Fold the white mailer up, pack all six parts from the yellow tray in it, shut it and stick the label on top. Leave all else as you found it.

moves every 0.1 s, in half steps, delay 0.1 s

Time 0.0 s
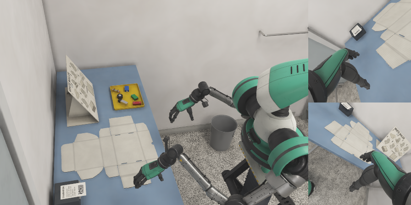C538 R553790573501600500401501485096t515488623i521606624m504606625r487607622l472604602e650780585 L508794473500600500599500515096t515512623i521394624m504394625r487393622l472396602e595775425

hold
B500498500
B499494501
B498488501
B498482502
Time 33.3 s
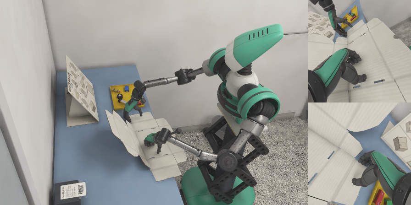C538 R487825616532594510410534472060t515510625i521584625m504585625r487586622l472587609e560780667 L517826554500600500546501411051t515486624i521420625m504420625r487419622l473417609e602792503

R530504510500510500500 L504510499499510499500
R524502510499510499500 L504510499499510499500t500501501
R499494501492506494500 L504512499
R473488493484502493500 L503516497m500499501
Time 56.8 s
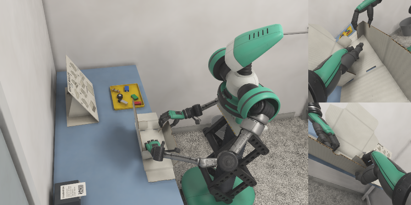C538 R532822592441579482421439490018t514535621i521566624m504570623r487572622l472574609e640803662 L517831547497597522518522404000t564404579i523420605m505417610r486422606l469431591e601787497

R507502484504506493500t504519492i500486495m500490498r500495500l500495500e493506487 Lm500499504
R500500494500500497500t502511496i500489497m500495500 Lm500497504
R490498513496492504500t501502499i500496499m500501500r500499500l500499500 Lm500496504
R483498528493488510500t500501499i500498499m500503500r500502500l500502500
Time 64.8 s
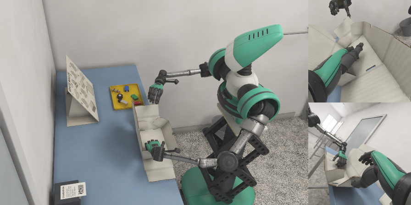C538 R517796619481569430482427434073t515503624i521590625m504591626r487591622l473592608e605785699 L517831547497597523518523404000t564404579i523420605m505416611r486422606l469431591e601787497

R499558575518542493500t500494500i500506500m500506500r500506500l499507497e572476518
R503572548518550490500t500493500i500508500m500507500r500508500l499507497e572478513
R501552524513538493500m500506500l499507497e550484507
R500522508l499506497e521490504
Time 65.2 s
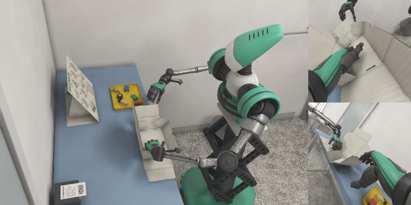C538 R517808635467578447458438434084t515497624i521596625m504596625r487597622l473594608e619780703 L517831547497597522518523404000t564404579i523420605m505416611r486422606l469431591e601787497

R497504503
hold
hold
R497500500 Lm499499503
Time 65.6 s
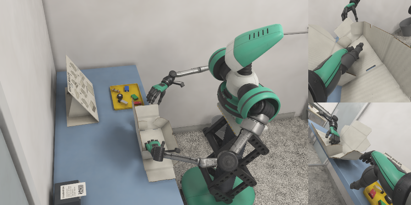C538 R517811637464580451453440436089t515495624i521599625m504599625r487599622l473596607e622779703 L517831547497597523518523404000t564404579i523420605m505416611r486422606l469431591e601786497

hold
R496500501
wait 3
Re504510493
Re510532476
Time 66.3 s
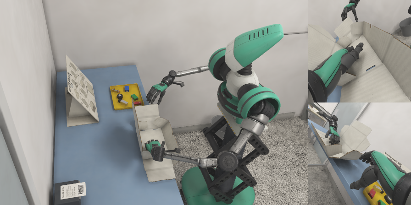C538 R517811637464580451453440436089t515495624i521599625m504599625r487599622l473596607e622779703 L517831547497597522518523404000t564404579i523420605m505415611r486422606l469431591e601786497

Re515550459 Lm500500504
R497500500500502500500e514556449
Re510556442
Re507556436
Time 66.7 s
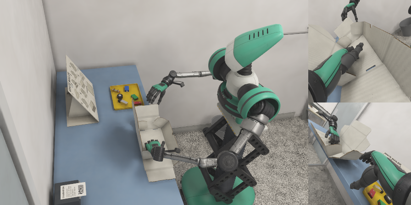C538 R517811637463580452453439436089t515495624i521599625m504599625r487600622l473596607e624787696 L517831547497597523518523404000t564404579i523420605m505416611r486422606l469431591e601787497

Re501554431
Re497540446
hold
hold
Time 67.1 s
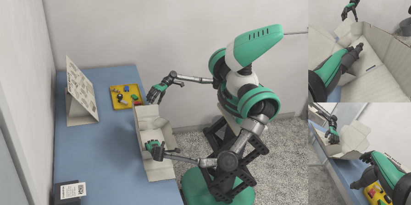C538 R517810637463579452453439436089t515495624i521599625m504599625r487600622l473596607e625798683 L517831547497597523518523404000t564404579i523420605m505416611r486422606l469431591e601786497

hold
R497506477489486480500t500497500i500503500m500503500r500503500l499505497
R496508453477476466500t500498500i500502500m500502500r500502500l499505498 Lm499499503
R498496436480484469500t500498500i500502500m500503500r500503500l499505497
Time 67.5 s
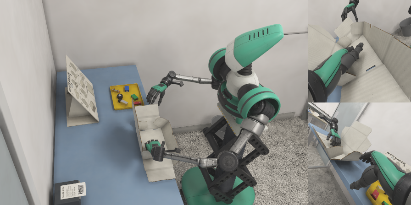C538 R517811634473580446452440436093t515493624i521601625m504600625r487601622l473597606e623798683 L517831547497597523518523404000t564404579i523420605m505416611r486422606l469431591e601787497

R510480428489500483500t500499500 Lm500499503
R520470421496512493500
R522472418499518499500
R521480414500522500500
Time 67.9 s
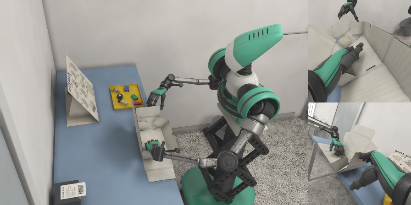C538 R520807619482578440444442441095t515491624i521602625m504602625r487603622l472598606e619799683 L517831547497597522518523404000t564404579i523420605m505416611r486422606l469431591e601787497

R521490414499520501500t500499500i500502500m500502501r500501500l500505498
R522508432493512501500t500498499i500503499m500503500r500502500l500505497
R524526453487502501500t500499500m500501500
R523532466486502500500t500497499i501504498m500502499r500503500l499503498
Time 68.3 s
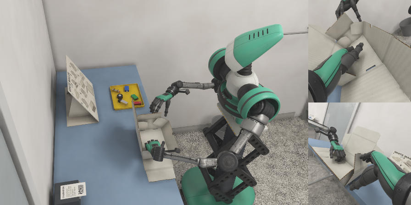C538 R525806603475576440438440450096t515490624i520603625m504604625r487604622l472602603e625801678 L517831547497597522518523404000t564404579i523420605m505415611r486422606l469431591e601787497

R520528469487510501500m500502500l500501500e545508460
R514520466492528503500i501506498l500499501e565510435
R510510467496540504500t500503501i501500500m500497500r500497500e571506421
R500498477499528501500i501498501r500496500l500498501e541506445
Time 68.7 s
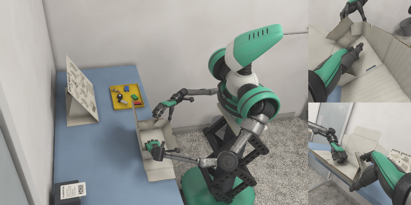C538 R529811596466571438433435463096t515488623i521606624m504606625r487607622l472603603e635803670 L517831547497597522518523404000t564404579i523420605m505416611r486422606l469431591e601787497

R489492489501510499500t500507501i500497501m500498500r500498500e503506477
R482490493t500503501i500493501m500495500r500496500l500497501e479508499
R482492493503498497500t500515503i500491502r500493500l500496502e475506506
R483496494500494500500t501531503i500484503m500491501e470504518
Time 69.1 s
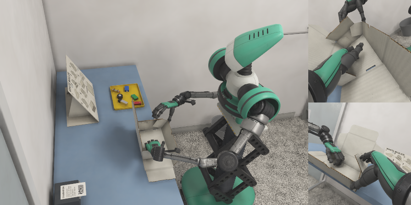C538 R527809594461571441431435469094t515492624i521601625m504601625r487602622l472600604e638804663 L517831547497597522518523404000t564404579i523420605m505416611r486422606l469431591e601786497

R482496496499490501500t502547499i499477503m500489501e465502530
R482498496499488504500t502540497
R482500496501488504500t502527494i500485499m500493499r500497500l500497501
R486502489518490496500t502525487i500475493m501477497r500492500l500493503
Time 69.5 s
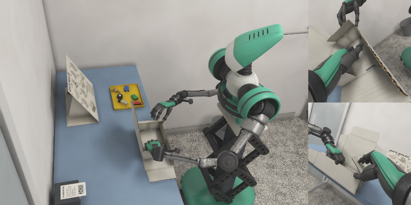C538 R524808593464570438434434464040t517530626i520581628m504589626r487597622l472598606e631804668 L517831547497597522518523404000t564404579i523420605m504415611r486422606l469431591e601787497

R491508483540494486500t500516491i501482495m500480497r500490500l500491503
R493510479555498479500t500505496i500492497m500489499
R493514484561498479500t498485504i501503500m500499501r500488500l500489502
R494510500552486484500t497472506i501513502m500508502r500492500l500495500
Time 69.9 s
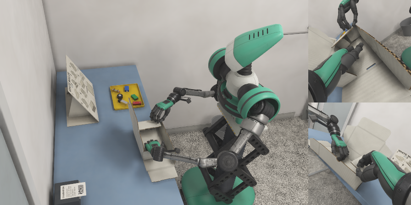C538 R523810591474588460431454445010t517543619i520565624m504571623r487586622l472588609e623807664 L517831547497597522518523404000t564404579i523420605m504415611r486422606l469431591e601786497

R494510517538470490500t498479505i501508502m500503502r500489500l500489500 Lm502500504
R493514527525460494500t498471504i500509501m500510503r500499500l500499499e434482544 Lm502501504
R492516528516456496500i499500500m500504503r500497500l500496500e446480540
R487518524507454496500t499464502i500505500m499511502r500505500l500505500 Lm501502503
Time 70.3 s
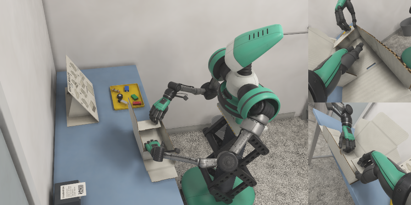C538 R522810594483596477444472422027t515533622i521576626m504575624r487577622l472579609e606806667 L517831546497597523518523404000t564404579i523420605m505414611r486422606l469431591e601786497

R480520517503450497500t500468502i500499500m499505502r500499500l500499500 Lm501502503
R472522511500448497500t498460500i500505500m499510502r500505500l500505500
R466524506499448499500t494462499i500501500m500504501r500501500l500501500 Lm500504502
R462526501497448500500t490456496i500508500m500509500r500507499l501506500 Lm500505501
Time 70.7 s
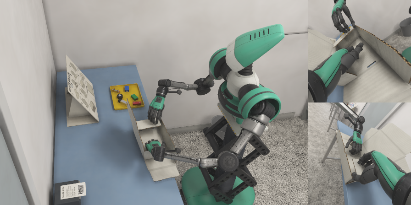C538 R520810595492596473474472408042t525523623i521579626m503583626r487580622l472582609e593801672 L518831547497597523518523404000t564404579i523420605m506412613r486422606l469431591e601787497

R462530499497450500500t486457494i500508499m500507499l501503500 Lm499507500
R472526500496466499500t487466494l501503500 Lm499509500
Rt491496499i500497500m501496499r500502500l500502500 Lm499510500
Rt496510501m501494500r500500501 Lm499511500
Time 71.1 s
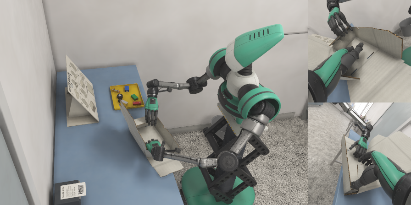C538 R515812593500596472500472404080t517494624i521587625m503590626r487585621l473587609e580797668 L517831547497597523517523404000t564404579i523420605m505411612r486422606l469431591e601787497

R496508504t499518502m500494500r500499500 Lm499511500
Rt501513501i500497500m500496500
Rt501509500i500498500 Lm499509500
R500500494t500498499i500504500m500501500r500501500
